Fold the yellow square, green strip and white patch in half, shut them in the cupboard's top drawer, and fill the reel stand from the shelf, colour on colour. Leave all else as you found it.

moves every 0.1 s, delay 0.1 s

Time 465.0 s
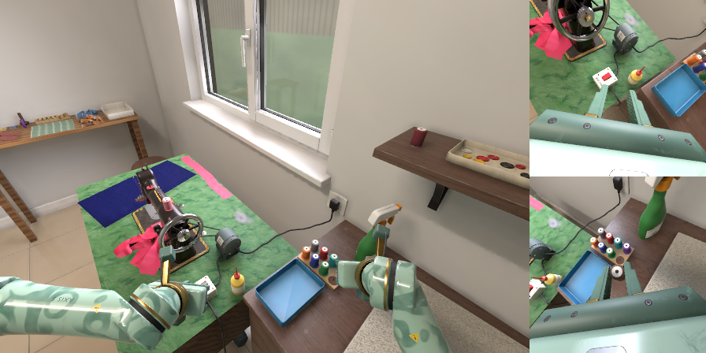C534 R551626338505574567600500493023e569615237 L459634329508574566599500489034e384576287 E518534

hold
R500507504
R499514509
R498519512
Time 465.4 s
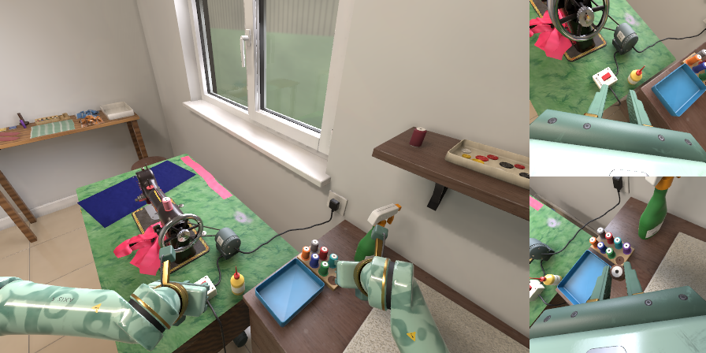C534 R551628339505574567600500493023e568615238 L459634329507574566599500489034e384577287 E518534

R498522513
R499524511
R499525508
R500523504
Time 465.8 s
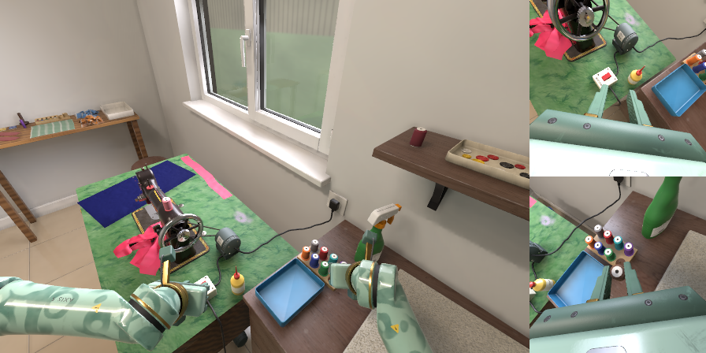C534 R551638344505574567600500493023e564615239 L459634329507574566599500489034e384577287 E518534

R500519501
R500511499
R500503499
hold
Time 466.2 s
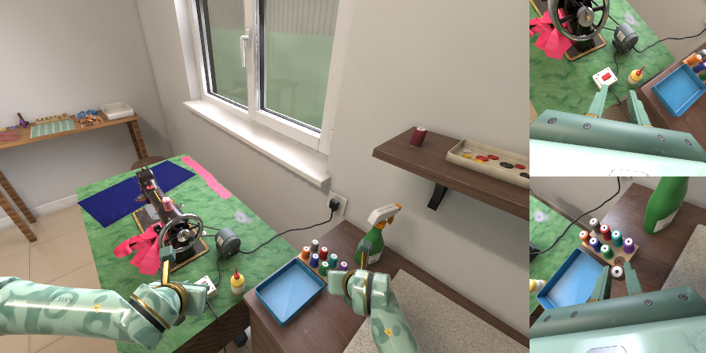C534 R551645345505574567600500493023e561616238 L459634329507574566599500489034e384577287 E518534

hold
hold
hold
R499499501
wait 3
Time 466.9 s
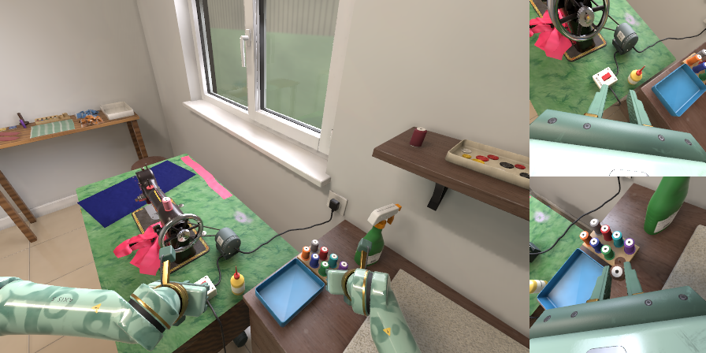C534 R551644345505574567600500493023e561615238 L459634329507574566599500489034e384577287 E518534

R500500502
R501500505
R501500509
R501500511500499501500
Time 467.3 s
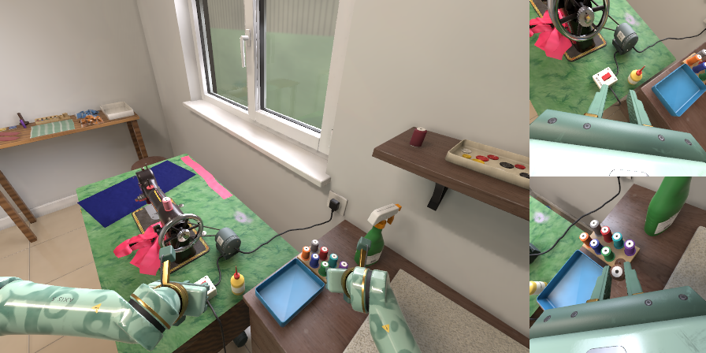C534 R551645347505574567600500493023e561615239 L459634329507574566599500489034e384577287 E518534

R501500512
R501500512
R501499512
R501500511
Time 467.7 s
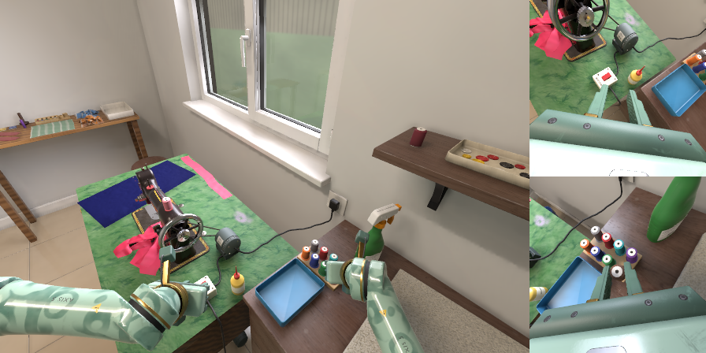C534 R551645352503574567600501494023e561613244 L459634329507574566599500489034e384577287 E518534

R500503509
R500506506
R501508503
R501510500
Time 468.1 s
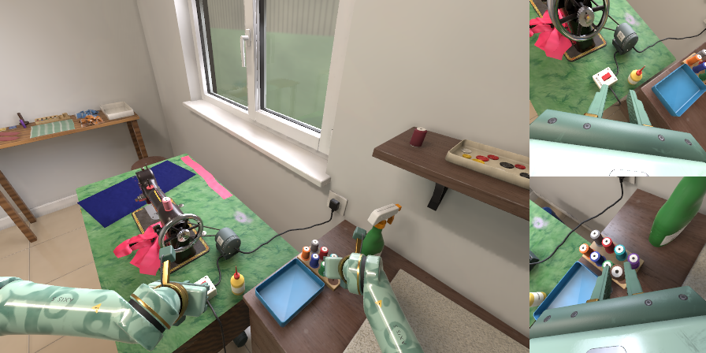C534 R551647356503574567600501494023e559611247 L459634329507574566599500489034e384577287 E518534

R500509499
R500506499
R500503500
hold
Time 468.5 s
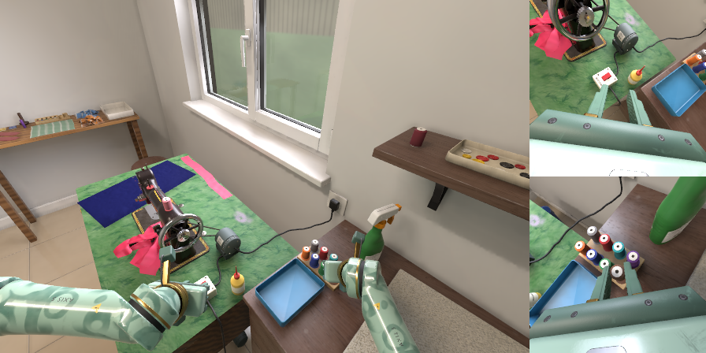C534 R552650356503574567600501494023e559611247 L459634329507574566599500489034e384577287 E518534

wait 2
R500500499
R499501499
R499501499
R500502499
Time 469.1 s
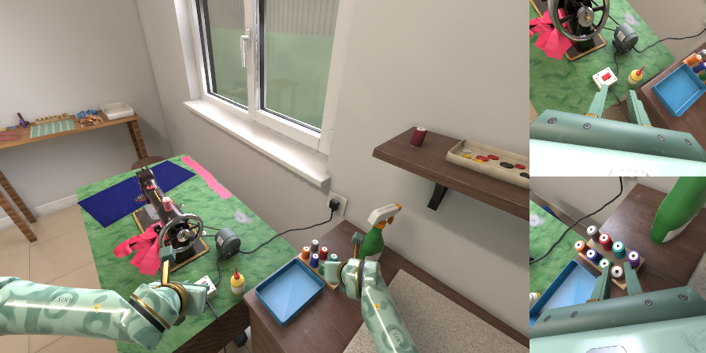C534 R551651356503574567600501494023e558611247 L459634329507574566599500489034e384577287 E518534

R500502499
R500503499
R500503500
R500503500
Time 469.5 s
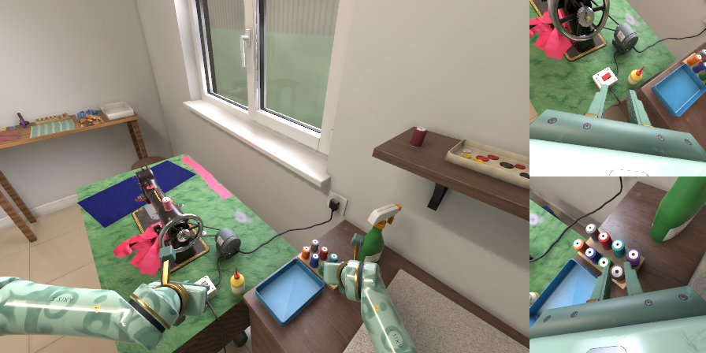C534 R551652356503574567600501494023e558611247 L459634329507574566599500489034e384577287 E518534

R500502500
R500503499
R500504499
R500504500
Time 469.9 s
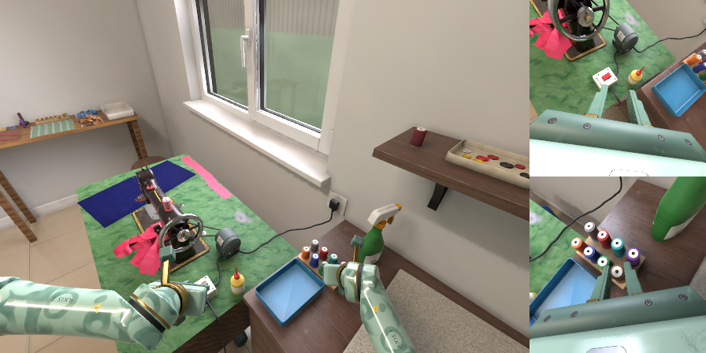C534 R551654356503574567600501494023e558611247 L459634329507574566599500489034e384577287 E518534

R500503500e503499501
R500503500
R500503499
hold
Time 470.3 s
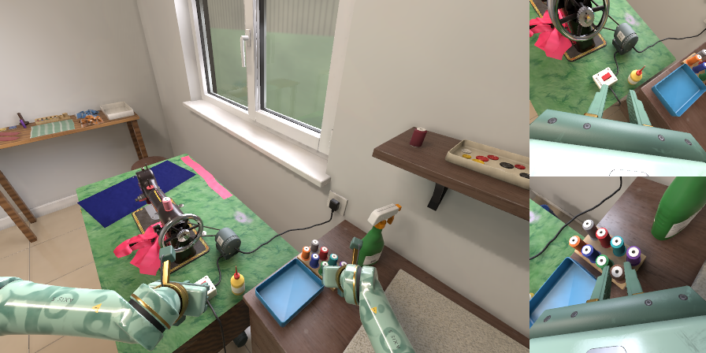C534 R551656356503574567600501494023e558611247 L459634329507574566599500489034e384577287 E518534

R500501500
hold
hold
hold
R500499499500500500510
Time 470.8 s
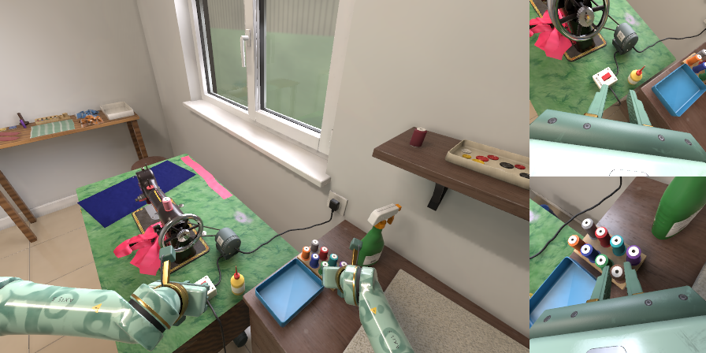C534 R551656356503574567600501494023e558611247 L459634329507574566599500489034e384577287 E518534

R500499499500500500508
hold
R500500500
hold
hold
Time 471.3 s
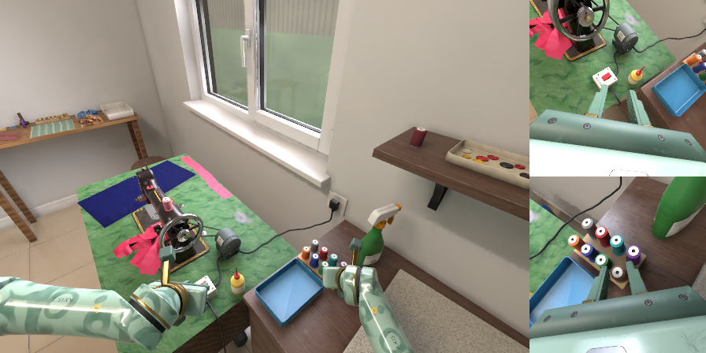C534 R551656356503574567600501494031e558611247 L459634329507574566599500489034e384577287 E518534

R500497499
R500493497
R500489494
R500484491
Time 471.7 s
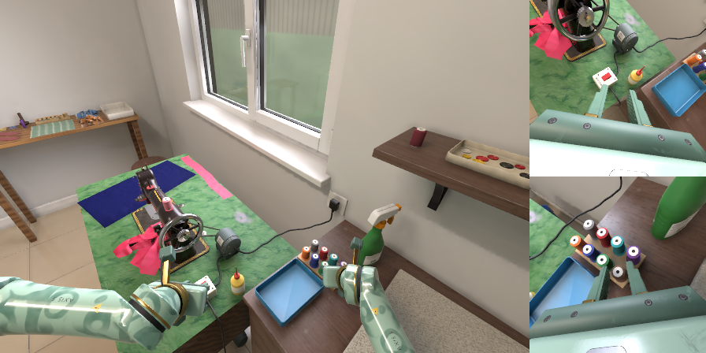C534 R551654355503574567600501494031e559611246 L459634329507574566599500489034e384577287 E518534

R499480488500500500503
R499476486
R499479489
R499490495
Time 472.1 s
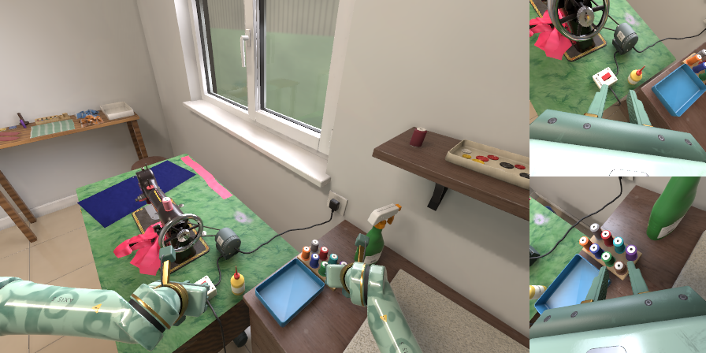C534 R551645350503574567600500494034e561614242 L459634329507574566599500489034e384577287 E518534

R500497499
hold
hold
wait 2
R502493493500500500511 L500500500500500500511
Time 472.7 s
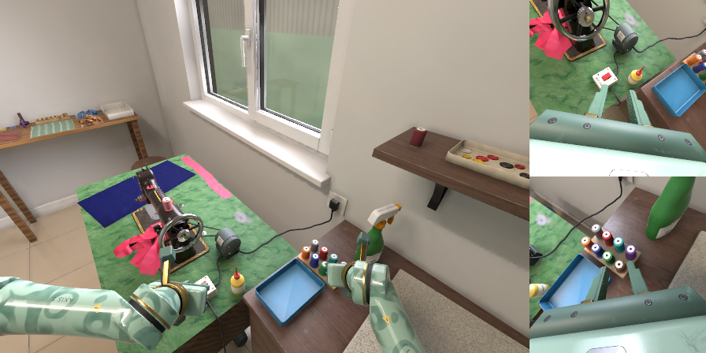C534 R551644349503574567600500494034e561614242 L459634329507574566599500489034e384577287 E518534

R505486486500500500529 L500500500500500500529
R507481480
R508478477500500500519 L500499499500500500518
R509476475
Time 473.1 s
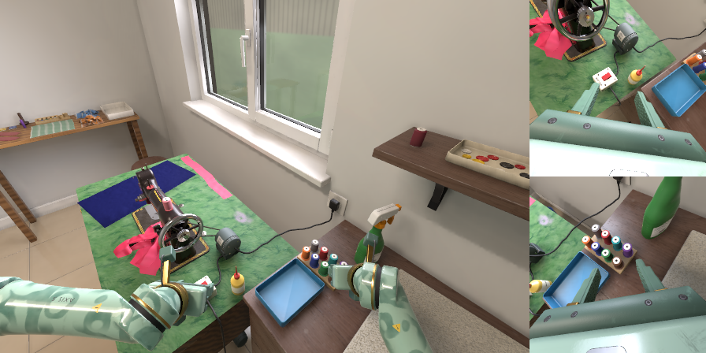C534 R553638344503574567600500494063e564615238 L459634329507574566599500489063e384577287 E518534

R509477475499500500517 L500499500500500500518
R509476475e521500490
R509476476499500500512 L500500500500500500511
R507480479 L500500499
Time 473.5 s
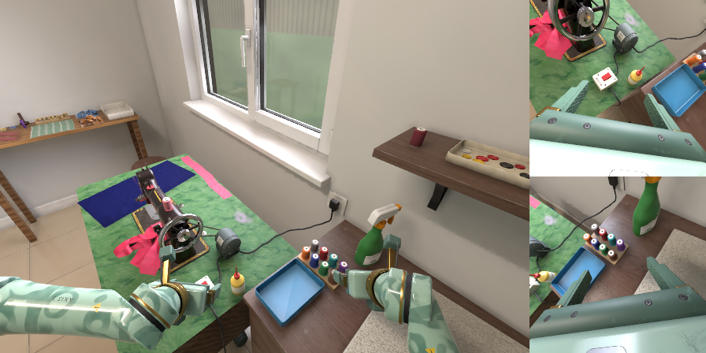C534 R557628333504574567600500494098e572616232 L459634329508575566599500489099e384576287 E518534

R506485483
R503491490
hold
hold
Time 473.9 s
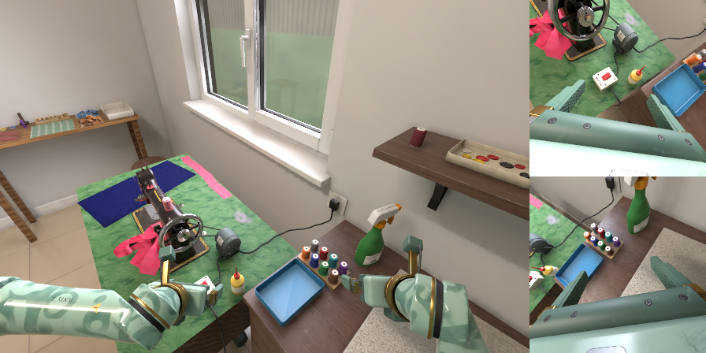C534 R559621326504574567600500494110e577616229 L459634329508575566599500489110e384576287 E518534

hold
hold
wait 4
B498500497
B491501488
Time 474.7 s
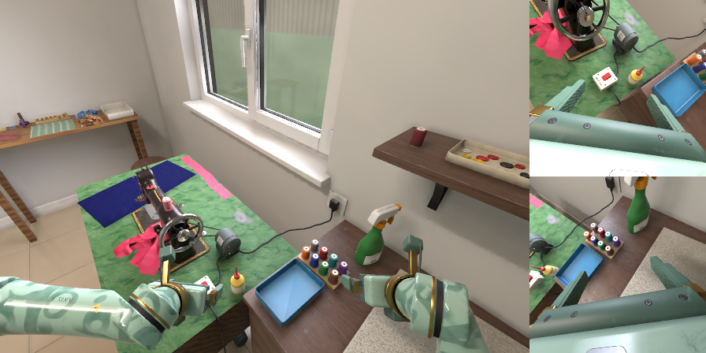C534 R559621326504574567600500494110e577616229 L459634329508575566599500489110e384576287 E518534

B482501474
B474502461
B466503450
B458504440
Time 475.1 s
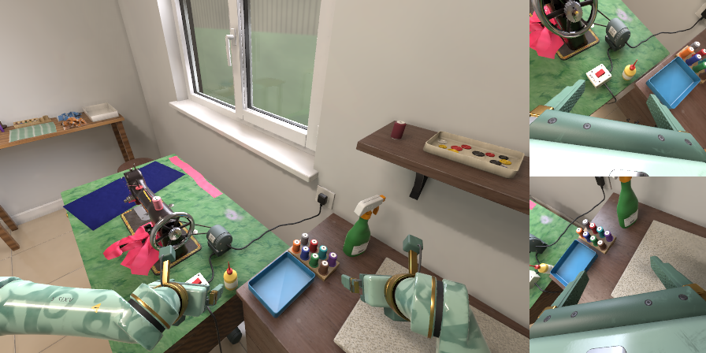C534 R559621326504575567600500494110e577616229 L459634329508575566599500489110e384576287 E518534

B453504432
L499499498 B450505427
B449505426
B450505427
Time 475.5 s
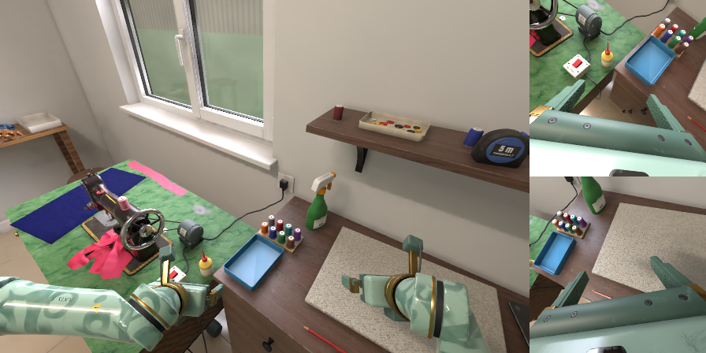C534 R559621326503574567600500494110e577616230 L459634329507575566599500489110e384576287 E518534

B452505430
B456504437
B462503446
B470502456
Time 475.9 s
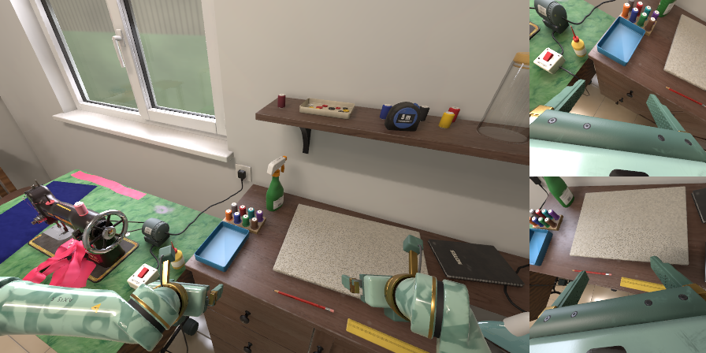C534 R559621326503574567600500494110e577616230 L459634329507574566599500489110e384576288 E518534

B478501468
B488500482
hold
hold
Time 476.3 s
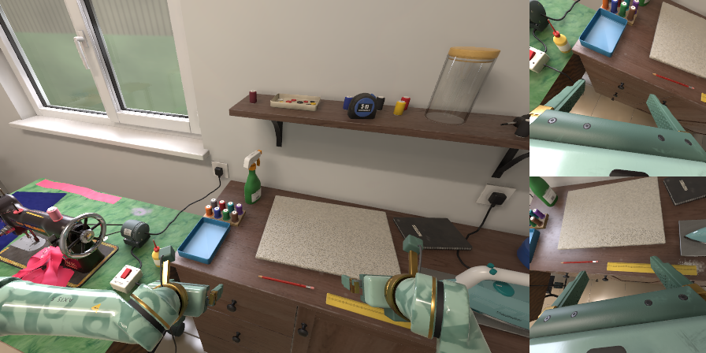C534 R559621326504574567600500494110e578616230 L459634329507574566599500489110e384576288 E518534

hold
hold
hold
hold
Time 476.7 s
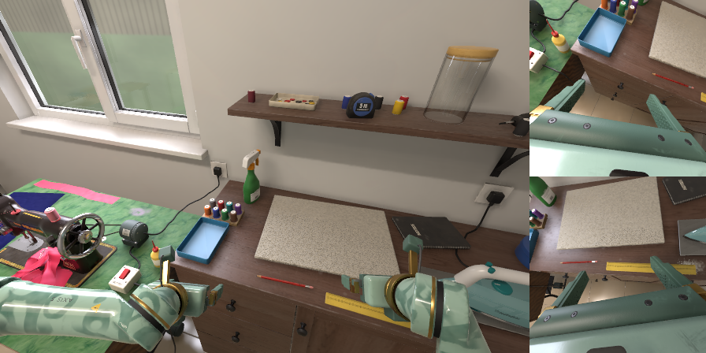C534 R559621326504574567600500494110e577616229 L459634329508575566599500489110e384576287 E518534

hold
E494501
E475503
E455507
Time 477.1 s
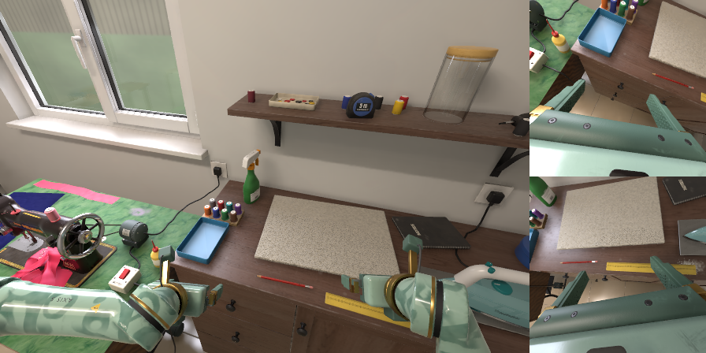C534 R559621326503574567600500495110e577616230 L458634329507575566599500489110e384576287 E518534

E446508
E459506
hold
hold
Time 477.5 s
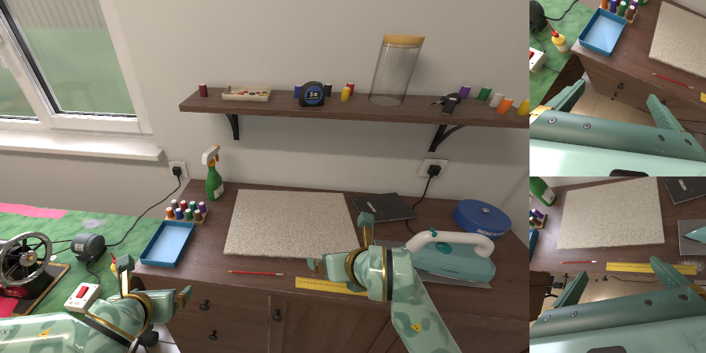C536 R538620336491574566599500514110e575615245 L439633320495575566600500508110e374576264 E507536

hold
hold
hold
hold
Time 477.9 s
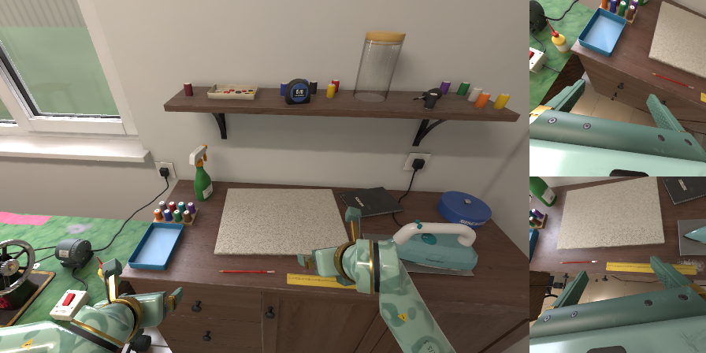C536 R535620337489574566599500517110e575615247 L437633318493575566599500511110e373576260 E505536

hold
hold
hold
hold
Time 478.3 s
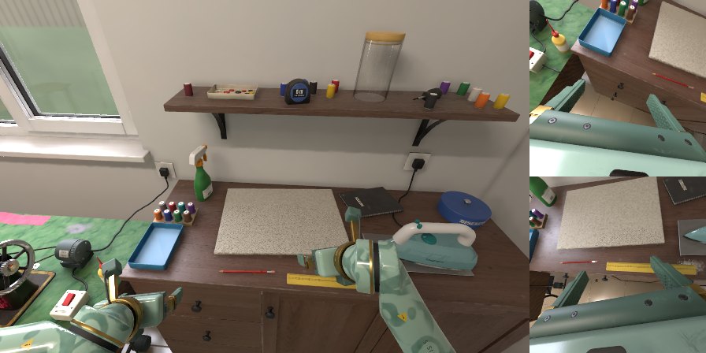C536 R535620337489574566599500517110e575615247 L437633318492575566599500511110e373576260 E505536

hold
hold
hold
hold
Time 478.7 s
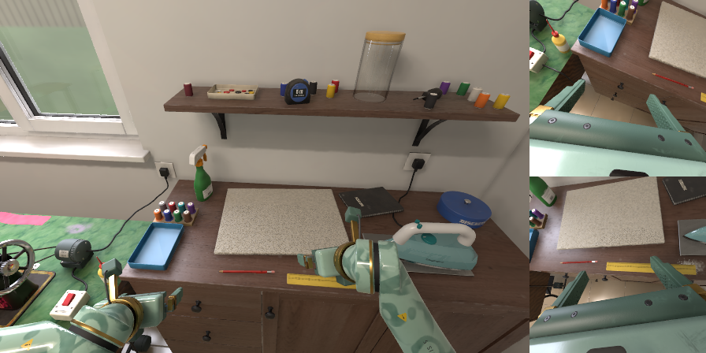C536 R535620337489574566599500517110e575615247 L437633318492575566599500511110e373576260 E505536

done
